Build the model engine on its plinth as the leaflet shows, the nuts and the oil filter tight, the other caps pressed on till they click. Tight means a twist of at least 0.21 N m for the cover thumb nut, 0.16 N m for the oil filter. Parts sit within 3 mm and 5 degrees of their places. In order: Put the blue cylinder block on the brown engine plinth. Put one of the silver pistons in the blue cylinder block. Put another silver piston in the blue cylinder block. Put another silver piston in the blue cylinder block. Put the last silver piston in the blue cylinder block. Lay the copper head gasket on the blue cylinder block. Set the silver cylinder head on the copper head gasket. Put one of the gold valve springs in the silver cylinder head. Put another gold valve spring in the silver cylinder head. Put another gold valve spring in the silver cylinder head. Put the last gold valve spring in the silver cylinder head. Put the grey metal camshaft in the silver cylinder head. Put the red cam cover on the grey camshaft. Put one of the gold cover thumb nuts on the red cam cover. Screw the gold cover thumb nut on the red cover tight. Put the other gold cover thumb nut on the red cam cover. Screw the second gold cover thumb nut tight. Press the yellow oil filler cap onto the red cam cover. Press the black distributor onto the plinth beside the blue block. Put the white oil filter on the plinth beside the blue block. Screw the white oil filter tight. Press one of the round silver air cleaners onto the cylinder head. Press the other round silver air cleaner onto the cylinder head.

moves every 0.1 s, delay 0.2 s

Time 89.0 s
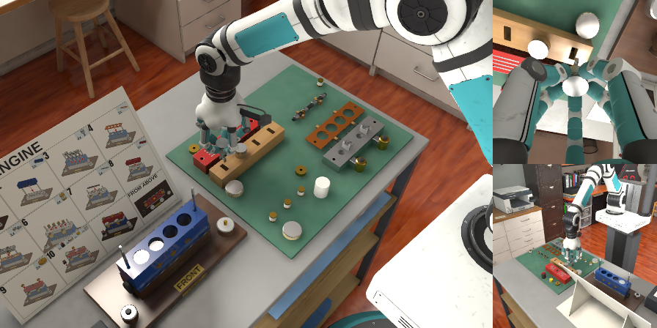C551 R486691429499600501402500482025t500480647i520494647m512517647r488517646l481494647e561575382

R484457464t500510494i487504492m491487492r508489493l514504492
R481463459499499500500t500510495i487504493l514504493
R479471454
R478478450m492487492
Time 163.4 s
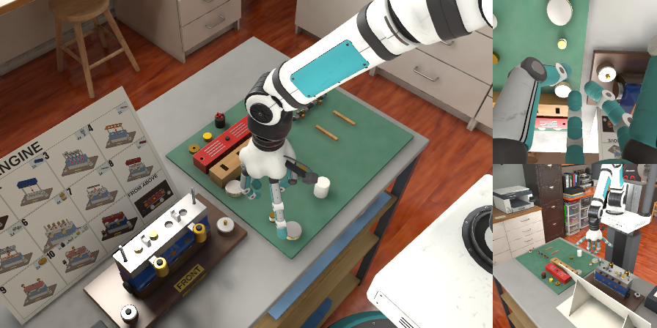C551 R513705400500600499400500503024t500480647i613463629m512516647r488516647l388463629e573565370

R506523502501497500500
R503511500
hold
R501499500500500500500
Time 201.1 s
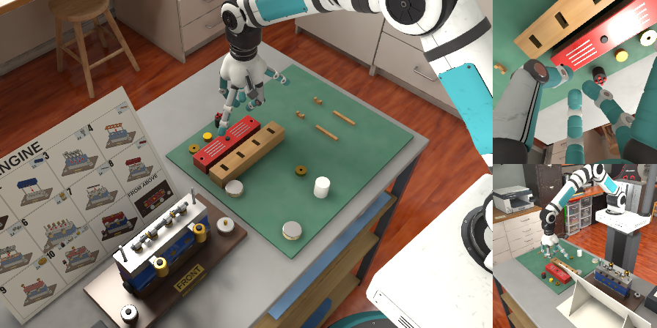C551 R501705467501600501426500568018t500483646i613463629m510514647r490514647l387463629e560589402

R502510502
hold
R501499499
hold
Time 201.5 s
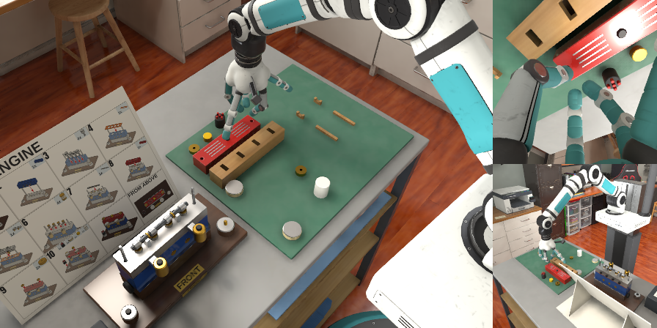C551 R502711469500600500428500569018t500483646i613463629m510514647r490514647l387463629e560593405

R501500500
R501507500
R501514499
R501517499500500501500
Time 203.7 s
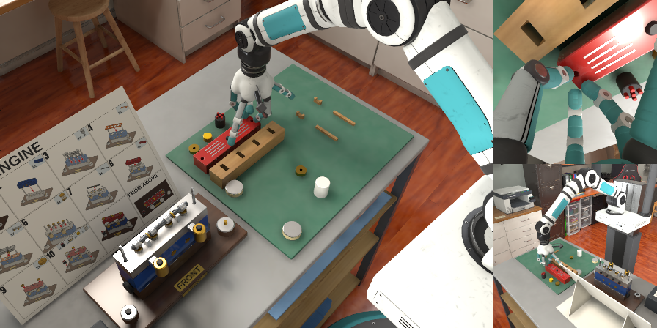C551 R506721476499600500427499569017t500483647i613463629m510512646r490514647l387463629e560600411

R514501516t500501500m500502501
R513498516t500501499m501499500
R512498515t500501499
R512499515
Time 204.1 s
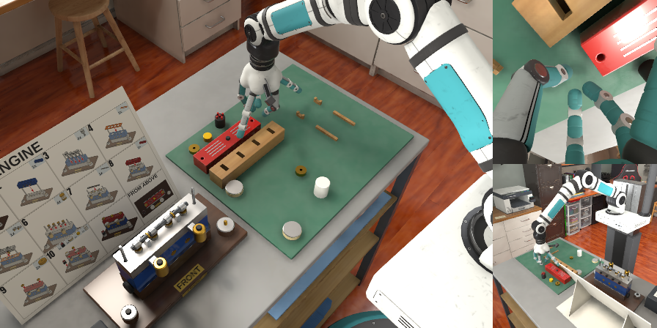C551 R512722483499600500427499569019t500483647i613463629m510515647r490514647l387463629e562602415

R512499515
R512499515
R512499515
R512500515
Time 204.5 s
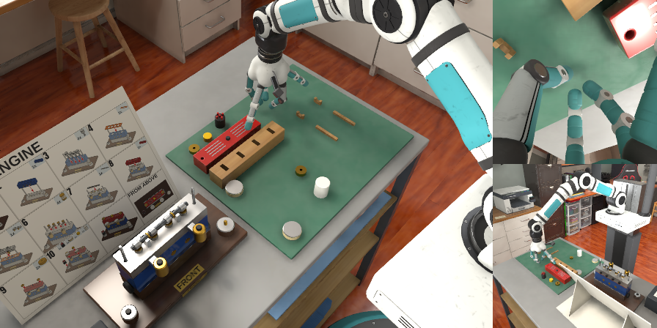C551 R516722490500600500427499569018t500483647i613463629m511514647r490514647l387463629e564604418

R512499515
R511499514
R509498512
R506497506
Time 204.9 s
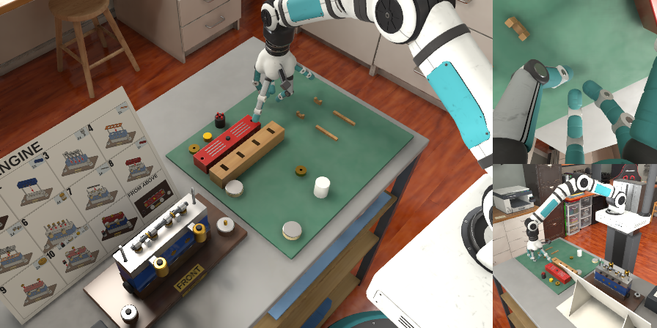C551 R521722496499600500427499569018t500483647i613463629m511514647r490514647l387463629e567607421

R503495502
R501491499
R501487499t500498500m500501500r499501500
R499484497t500495500m502504500r497504500
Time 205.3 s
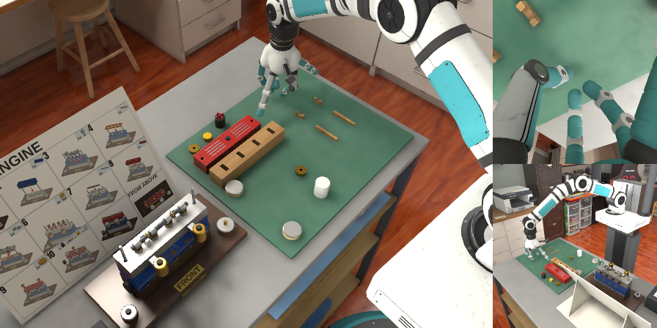C551 R522720498500600500427499569018t500483647i613463629m511514647r490514647l387463629e568607421

R497481495t500492500m504506500r495506500
R493481491t500490500m506508500r494508500
R489483487t500489500m507509500r493509500
R485486483t500489500m507510500r493510500
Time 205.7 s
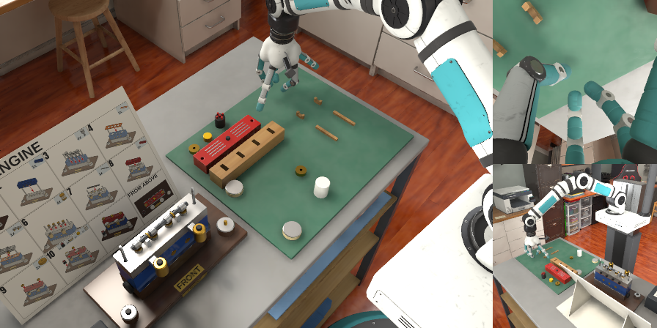C551 R521714497499600501427499569029t500477647i613463629m513518647r487518647l387463629e568602419

R483490481t500489500m507510500r493510500
R484494481t500492500m506508500
R485497483
R489498488
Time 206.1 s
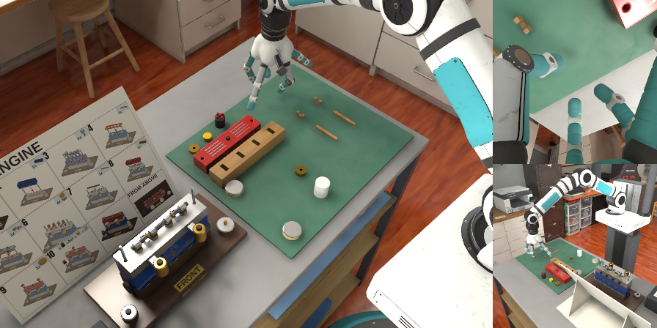C551 R514709490500600501427499569057t500463647i613463629m521530647r478530647l387463629e565598414

R494499491r499501500
R498499495
hold
hold
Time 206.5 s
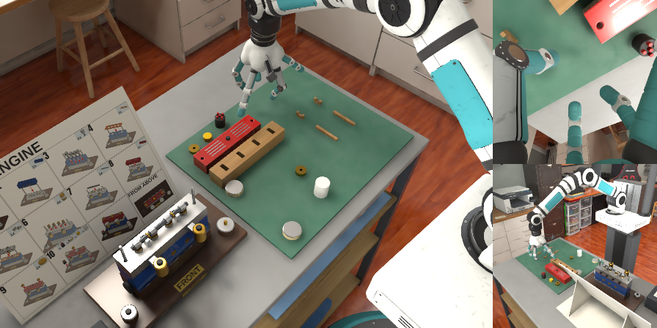C551 R510709485500600501427499569064t500460647i613463629m524533647r476532647l387463629e564597412

hold
R500496497t500503500m498497500r503497500
R497493493t500507500m496494500r505494500
R492491487t500510500m494492500r506491500
R488493481t500511500m493491500r507491500
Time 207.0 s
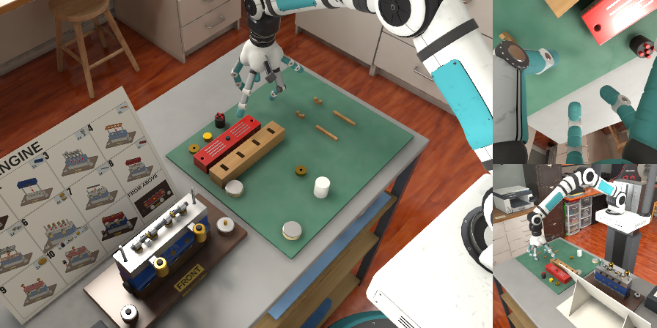C551 R509707483500600500427499569058t500463647i613463629m522531647r478530647l387463629e563596411

R484496475t500511500m493490500r507490500
R481498470t500511500m493490500r507490500
R479500468t500505500m497495499r504495499
R479503467t500505500m496495499r503496499
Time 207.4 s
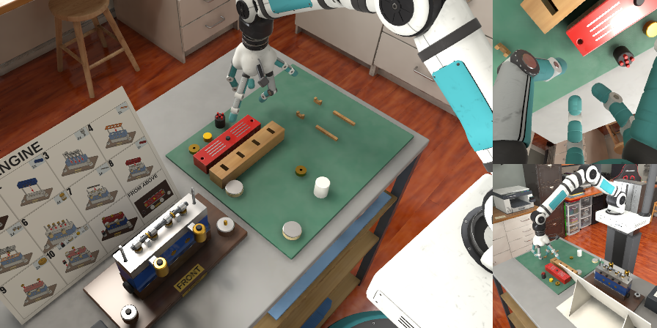C551 R502706473500600501427499569031t500477647i613463629m514520647r486519648l387463629e561592406

R480506468t500503499i499501501m498497499r502497499l501500501
R482508472t500506497i496502504m497495498r504495498l505502504
R486511478t500501500i501500500m499499500r500499500l499500500
R490512484t500502499i501500500m499499499r501499499l499500499
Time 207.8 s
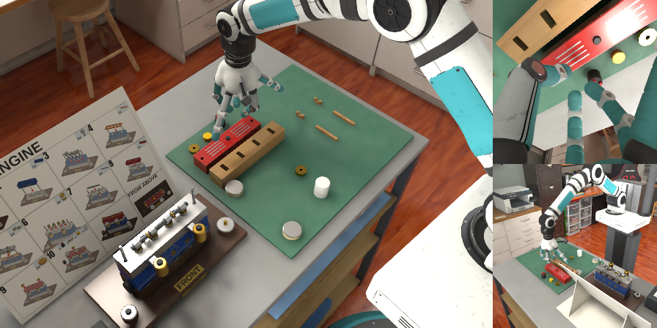C551 R493708460500600501427499569019t500483646i611464630m511515646r490514646l389464631e556591400

R495510490t500498502i502499498m500501501r499502501l497499497
R499508496t500499501r499501501
R501505498
Ri503499497
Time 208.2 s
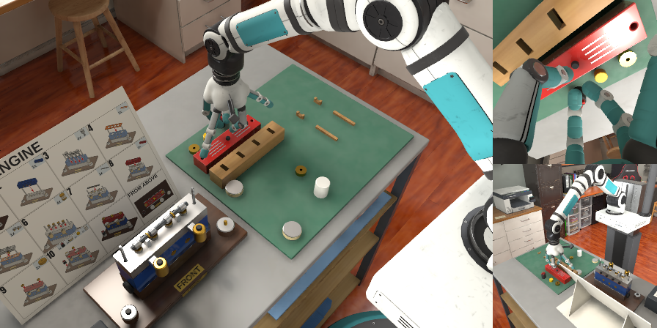C551 R489713455500600501427499569019t500482647i611464631m510515646r490514646l388464629e554593399

Ri503499497
hold
hold
R502505501
R502512502499501500500
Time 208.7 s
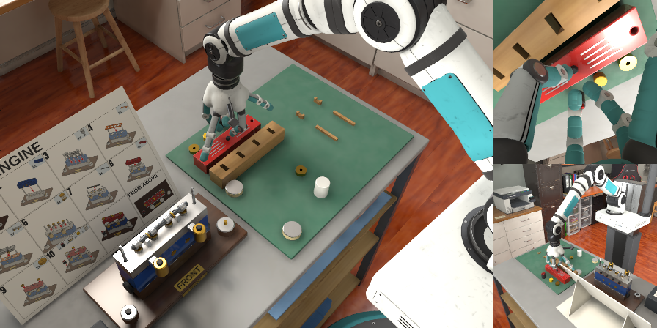C551 R489714455500600500427499569020t500482647i612464630m510515647r489514647l387463629e553593399

R502513501
R502510500500500500500
R501507500
R501506500
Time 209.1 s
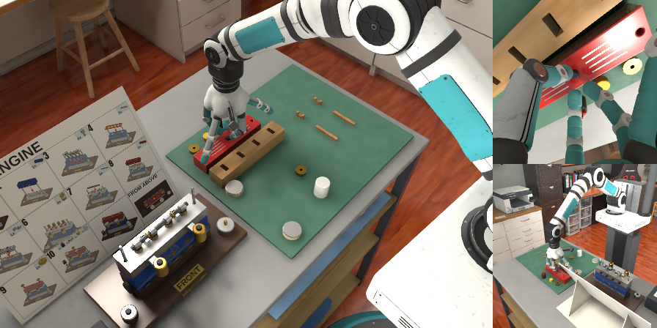C551 R489719455500600500428500569020t500482647i612464630m510515647r489514647l387463629e552596401

hold
R502500500
Rt500502500i501500499m499499500r501499500
Rt500505500m497496500r503496500
